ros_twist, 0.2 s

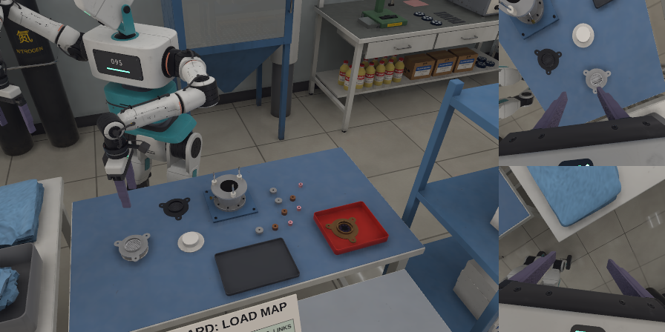R 395 -321 226, 0 0 -100, 0 -100 0, 128. L 547 270 200, -1 0 -100, 93 37 -1, 74. Base. Camera 1271 948 1068, -72 -27 -63, -35 94 0

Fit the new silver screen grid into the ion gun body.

right_twist: {linear: {x: 0.000, y: 0.000, z: 0.000}, angular: {x: 0.00, y: 0.00, z: 0.00}}
right_gripper: {position: 0.128}
left_twist: {linear: {x: 0.157, y: 0.043, z: -0.127}, angular: {x: 0.00, y: 0.00, z: -0.26}}
left_gripper: {position: 0.074}
cmd_vel: {linear: {x: 0.000, y: 0.000}, angular: {z: 0.00}}
